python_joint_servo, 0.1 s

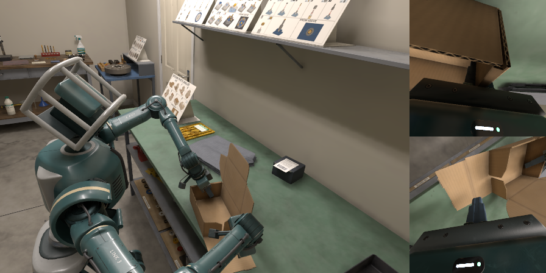R joints 102 73 -102 101 117 -65 27, 471 -288 101, 18 51 -84, 4 85 53, 0. L joints 110 16 -124 103 -107 55 -90, 513 44 27, 46 -3 -89, 7 100 0, 10. Torso joints 351. Base. Camera 137 -807 781, 33 83 -45, 94 -35 4
right.servo_j([1.773, 1.270, -1.783, 1.770, 2.043, -1.127, 0.479])
right.gripper.move(0.000)
left.servo_j([1.923, 0.286, -2.165, 1.794, -1.870, 0.964, -1.565])
left.gripper.move(0.010)
torso.move(0.351)
base.move(0.000, 0.000, 0.000)

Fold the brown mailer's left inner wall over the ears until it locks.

right.servo_j([1.622, 1.275, -1.757, 1.500, 2.335, -1.240, 0.111])
left.servo_j([1.920, 0.292, -2.168, 1.801, -1.892, 0.959, -1.545])
left.gripper.move(0.000)
